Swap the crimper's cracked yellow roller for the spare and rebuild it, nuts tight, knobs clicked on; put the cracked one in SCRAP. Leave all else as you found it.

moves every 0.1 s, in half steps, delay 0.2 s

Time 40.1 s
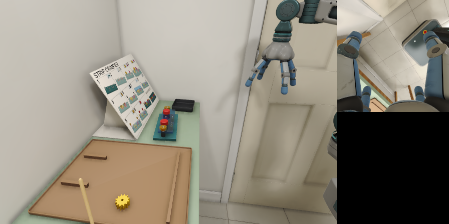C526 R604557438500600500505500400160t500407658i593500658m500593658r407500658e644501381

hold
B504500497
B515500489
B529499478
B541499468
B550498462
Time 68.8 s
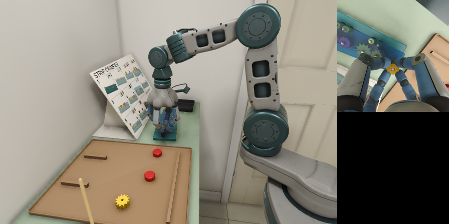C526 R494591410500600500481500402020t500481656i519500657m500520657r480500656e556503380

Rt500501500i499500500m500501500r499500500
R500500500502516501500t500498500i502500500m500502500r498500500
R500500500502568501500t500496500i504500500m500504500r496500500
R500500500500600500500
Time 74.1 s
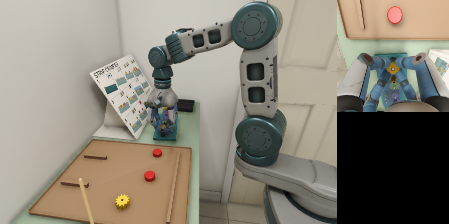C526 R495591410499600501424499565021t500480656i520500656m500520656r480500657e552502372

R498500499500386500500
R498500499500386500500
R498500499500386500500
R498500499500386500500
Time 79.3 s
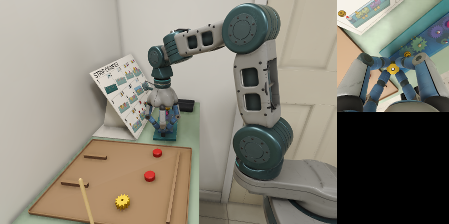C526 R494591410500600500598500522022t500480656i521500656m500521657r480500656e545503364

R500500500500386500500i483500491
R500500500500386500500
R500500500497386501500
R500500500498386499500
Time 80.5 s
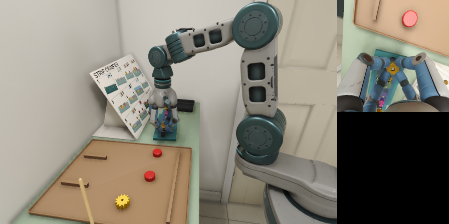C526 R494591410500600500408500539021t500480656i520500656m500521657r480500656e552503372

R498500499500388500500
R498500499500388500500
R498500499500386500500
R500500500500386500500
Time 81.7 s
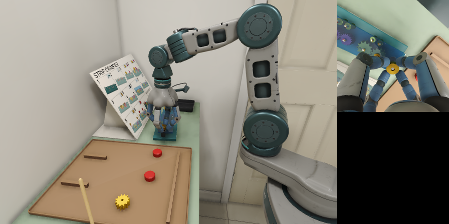C526 R494591409500600500449500414027t500477657i523500656m500523657r477500657e555503378

R500498500500614500500
R500500500500614500500t500499500i501500500m500502500r499500500
R502500501500614500500t500498500i502500501r498500500
R500498500500614500500t500498501r498500501
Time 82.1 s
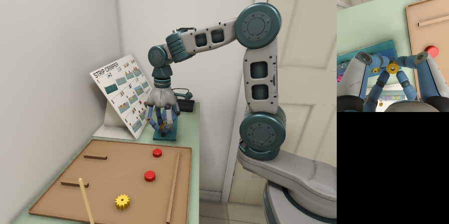C526 R494591410500600501405500470029t500476657i524500656m500524657r476500657e554503375

R500498500500614500500i502500501r498500501
R500500500499612502500
R500500500499612502500t500499500m500501500
R500500500500614500500
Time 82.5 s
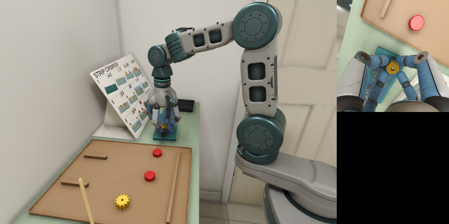C526 R494591410500600500420499560033t500474658i526500657m500526657r474500657e551502371

R500500500500614500500
R500500500500614500500
R500500500500614500500
R500500500500612500500
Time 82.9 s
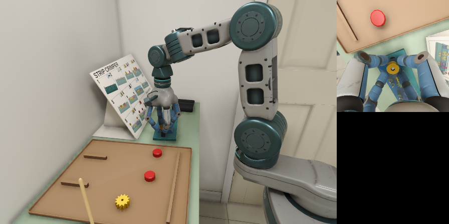C526 R494591410500600500480500598035t500473657i526500657m500527657r474500658e550503369

R500500500500612500500
R500498500500614500500
R500500500500614500500
R500500500500614500500
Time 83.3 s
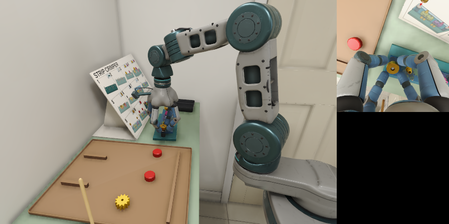C526 R494591410500600500568500574035t500473657i526500657m500527657r474500658e547503365

R500500500500614500500
R500500500500614500500
R500500500500612500500
R500500500500606500500
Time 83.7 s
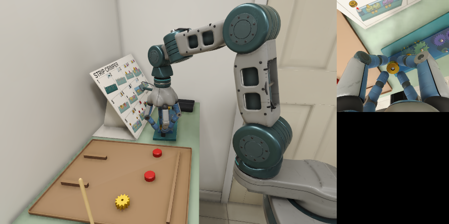C526 R494591410500600500600500499035t500473657i526500657m500527657r474500658e545504363

R500500500500568500500
hold
hold
hold
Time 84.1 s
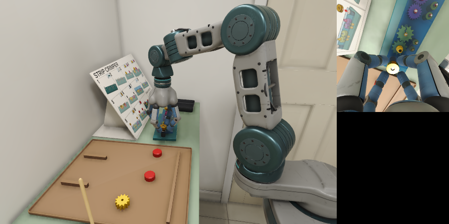C526 R494591410500600500587500450035t500473657i526500657m500527657r474500658e544504362

Rt500505500i496500500m500496500r505500500
R500500500500496500500
R500500500500492500500t500505500i496500500m500496500r505500500
R500500500500484500500t500504500i496500500m500496500r504500500
R500500500500454500500t500502499i498500499m500498499r503500499
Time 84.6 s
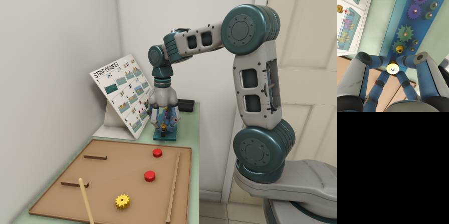C526 R494591410500600500587500451029t500477658i524500657m500524657r477500658e544504362

R500500500500420500500t500505498i492500497m500493497r509500496
R500500500500398500500t500508496i487500494m500487494r514500493
R500500500502390501500t500511495i483500492m500484492r518500491
R500500500502386501500t500511494i482500491m500483491r519500490e515496514
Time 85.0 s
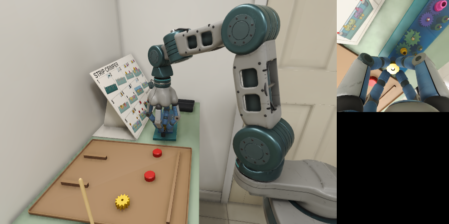C526 R494591410500600500598500483023t500479657i521500657m500522657r479500658e544504362

R500500500500386500500t500512494i482500490m500482491r520500489
R502500501498386499500t500511494
R502500501500386500500
R502500501500386500500
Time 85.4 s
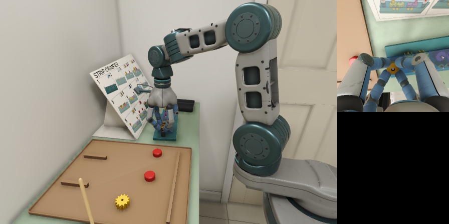C526 R494591410500600500580500560020t500481656i520500657m500520656r480500657e547503365

R500500500500388500500
R500500500500388500500
R500500500500386500500
R500500500500386500500
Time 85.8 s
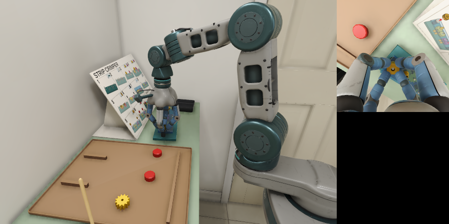C526 R494591410500600500509500600020t500481656i520500656m500520656r480500657e549503367

R499500502498386499500
R499500502498386499500
R500500500500386500500
R500500500500386500500
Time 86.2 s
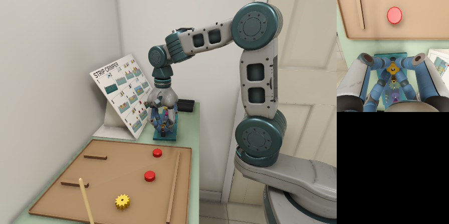C526 R494591410500600500425500566020t500481656i520500656m500520656r481500657e551503372

R500500500500386500500
R498500499500386500500
R498500499500386500500
R498500499500386500500
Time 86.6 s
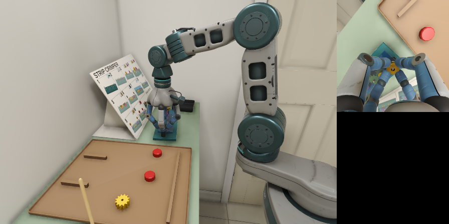C526 R494591410500600500400500498020t500481656i520500656m500520656r481500657e553503374

R498500499500386500500
R498500499500386500500
R498500499500394500500t500508496i486500493m500487493r515500492
R500500500500434500500t500503499i495500498m500495498r505500498
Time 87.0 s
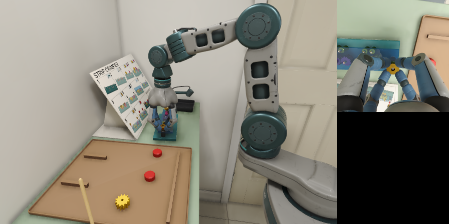C526 R494591410500600500434500425020t500481656i520500656m500520656r481500657e555503377

R501500498500486500500t500499500i501500500m500501500r499500500
R499500497500544500500t500497500i503500500m500503500r497500500
R500500500500586500500t500497500i503500500m500503500r497500500
R500500500500608500500m500503500
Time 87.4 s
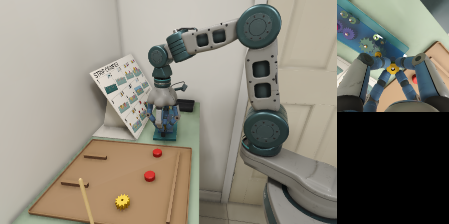C526 R494591410500600500473500404023t500479657i521500657m500521656r479500657e556503379

R502498501500614500500m500501500
R500498500500614500500
R500500500500614500500t500499500i502500500m500501500r498500500
R500500500500614500500t500498500m500502500r497500500
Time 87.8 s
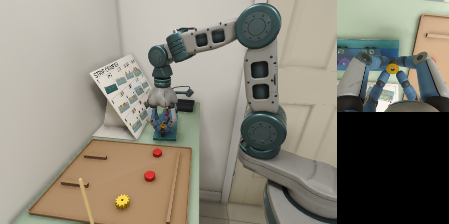C526 R494590410500600500413500451028t500477657i524500657m500524656r477500657e554503375

R500500500500614500500t500498501i502500501m500502501
R500498500500614500500t500498501i502500501m500502501
R500498500500614500500
R502500501500614500500
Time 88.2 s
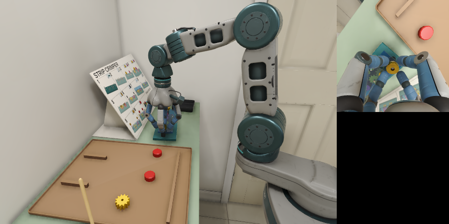C526 R494590410499600500402499522031t500475657i525500657m500525657r474500657e552503373

R502500501500614500500
R500500500500612500500
R500500500500612500500
R500500500500614500500
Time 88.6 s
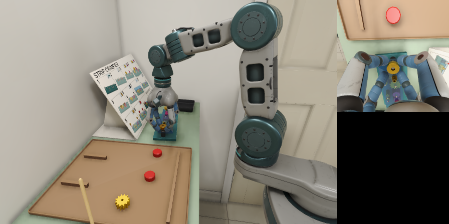C526 R495590410500600500451500587033t500474657i526500658m500526657r474500657e550503369

R500500500500614500500
R500500500500614500500
R500500500500614500500
R500500500500612500500
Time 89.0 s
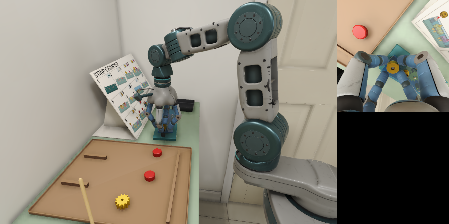C526 R495590410500600500542500591033t500474657i526500658m500526657r474500657e547503366

R498500499500612500500
R500500500502614501500
R500500500502614501500
R500498500500614500500
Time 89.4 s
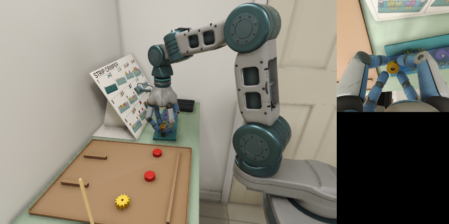C526 R494590410500600500595500530033t500474657i526500658m500526657r474500657e545504363

R499498502500606500500
R500500500500566500500
R501500498500524500500
R500500500
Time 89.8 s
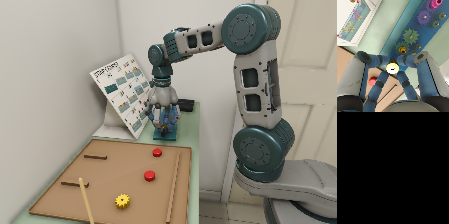C526 R494590410500600500592500460033t500474657i526500658m500526657r474500657e544504361

hold
hold
R500500500500498500500t500505500i495500500m500495500r504500500
R500500500500496500500
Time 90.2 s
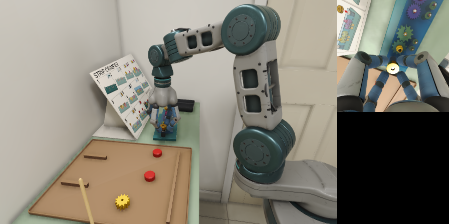C526 R494590410500600500587500451033t500474657i526500658m500526657r474500657e544504361

R500500500500494500500t500505500i494500500r504500500
R500500500500486500500t500503500m500496500r504500500
R500500500500454500500t500504498i493500497m500494497r506500498
R500500500500418500500t500508496i488500494m500488494r511500495
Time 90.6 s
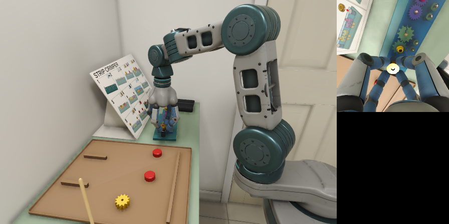C526 R494590410500600500590500456024t500479658i522500658m500522658r478500657e544504361

R500500500500398500500t500510495i485500492m500485492r513500493e510494513
R500500500500390500500t500510495i483500491m500484492r515500492
R500500500500386500500t500511494i482500490m500482491r516500491
R500500500500386500500t500512494i481500490m500481490r517500491
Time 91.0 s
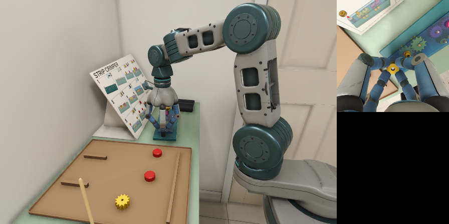C526 R494591410500600500597500522021t500480657i520500657m500520656r480500656e545503364

R500500500500386500500
R500500500500386500500
R500500500500386500500
R500500500500386500500
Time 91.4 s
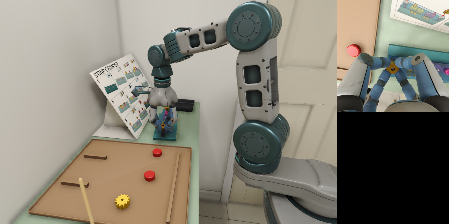C526 R494591410500600501548500588020t500481656i520500657m500520656r480500656e547503366

R500500500500386500500
R500500500498386499500
R500500500498386499500
R500500500500386500500
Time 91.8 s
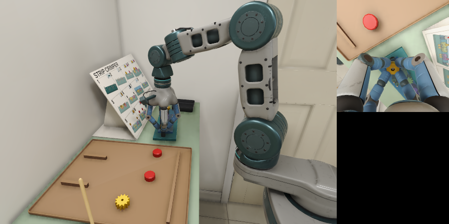C526 R494591410500600500467499594020t500481656i520500657m500520656r480500656e550502369

R500500500500388500500
R500500500500388500500
R500500500500386500500
R500500500500386500500
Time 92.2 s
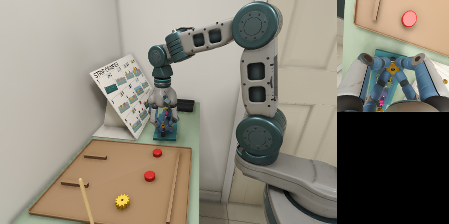C526 R494590410500600500408500539020t500481656i520500657m500520656r480500656e552502372

R500500500500386500500
R500500500500386500500
R500500500500386500500
R500500500500386500500
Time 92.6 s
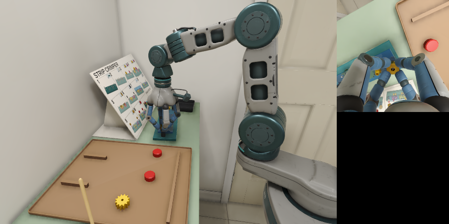C526 R494590410499600500409499458020t500481656i520500657m500520656r480500656e554502375

R500500500500386500500
R500500500500386500500
R500500500500386500500
R500500500502394501500
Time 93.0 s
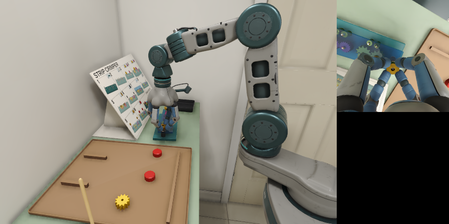C526 R494590410500600500461500408020t500481656i520500657m500520656r480500656e555503378

R500498500502434501500
R500496500500476500500
R500496500500496500500
R500496500t500507497i487500494m500487494r510500495
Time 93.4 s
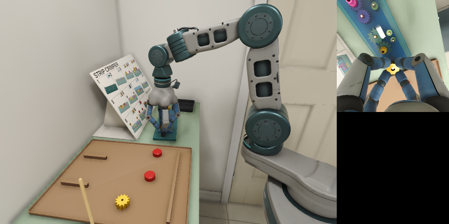C526 R494590410500600500521500402020t500481656i520500657m500520656r480500656e557503380

hold
hold
Rr511500495
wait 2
R500492500
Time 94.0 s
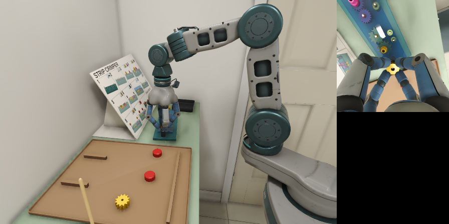C526 R494590410500600500521500402021t500480657i520500657m500520657r480500656e557503380

R500484500
R500472500500502500500
R499464497500506500500
R493466489500522500500
R485474479500542500500
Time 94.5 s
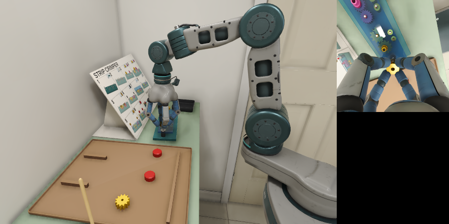C526 R494586410500600500521500402021t500480657i520500657m500520657r480500656e558503380

R475486464498568499500t500508496i486500493m500486493r512500494
R470494453500590500500t500510495i484500491m500484491r514500493
R465500446500602500500t500511495i482500490m500482490r516500492
R465500443500608500500i481500490m500481490
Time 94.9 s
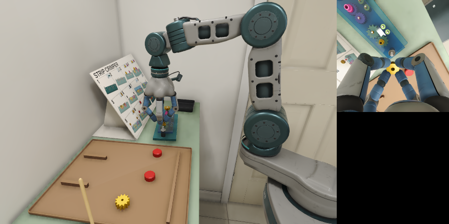C526 R491581404499600500482500402021t500480656i520500657m500520656r480500656e555502375

R465500443498610499500r517500491
R465500443498610499500t500511494
R462502444500610500500
R462504444500610500500
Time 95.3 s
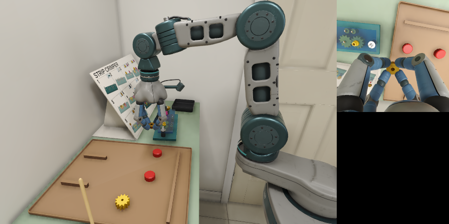C526 R483581392500600500417500444020t500480656i519500657m500520656r480500656e549502367

R463512442500610500500
R465522443500610500500
R464534445499608502500
R466546449499604502500
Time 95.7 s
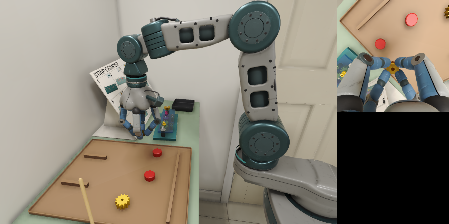C526 R476582381500600500401500511020t500480656i519500657m500520656r480500656e544503361

R472552457500586500500
R480552467500564500500
R488548481502538501500
R495542492501518503500
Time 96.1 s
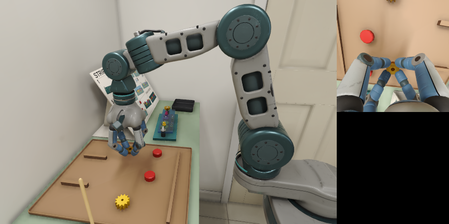C526 R469591370500600500433500575020t500480656i519500657m500520656r480500656e536505355

R499530497499506502500
R500518500500504500500t500508497i486500493m500486493r513500494
R500506500500502500500t500503499i495500498m500495498r504500498
R500502500500498500500t500499500i501500500m500501500r499500500
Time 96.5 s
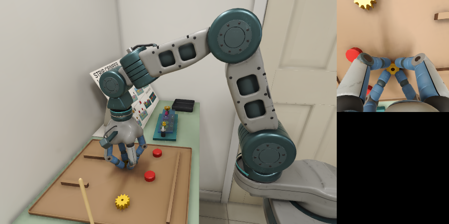C526 R467600368500600500449500586020t500480656i519500657m500520656r480500656e532506353

Rt500497500i503500500m500503500r497500500
Rt500495500i505500500m500505500r495500500
Rt500491500i509500500m500508500r491500500
Rt500493501r493500501
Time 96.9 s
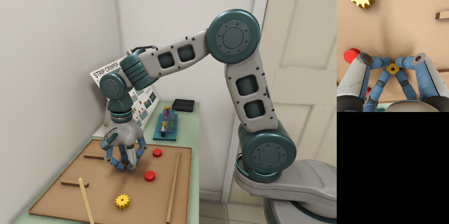C526 R467601368500600500449500586024t500478657i522500657m500522657r478500656e532507353

Rm500505501
R500496500
R500492500
R500480500
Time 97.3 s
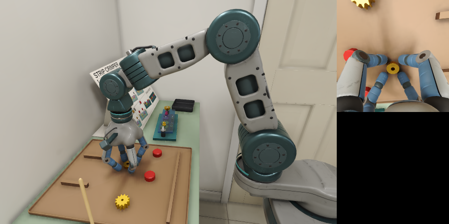C526 R467601368500600500449500586040t500470657i530500657m500529657r471500657e532507353

R500466500
R503452507500506500500r499500500
R507442516500514500500
R513442536500532500500
